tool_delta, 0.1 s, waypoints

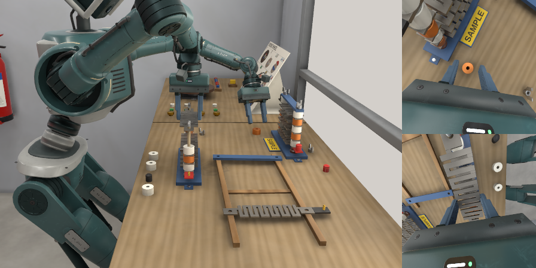R -31 334 1098, 0 100 -1, -100 0 -2, 50. L 213 436 1381, 14 87 -48, -96 0 -28, 46. Base. Camera 490, 0 34 94, 100 -1 0

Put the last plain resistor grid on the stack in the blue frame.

R500500519500499499490 L489501519500500500500 B500500500
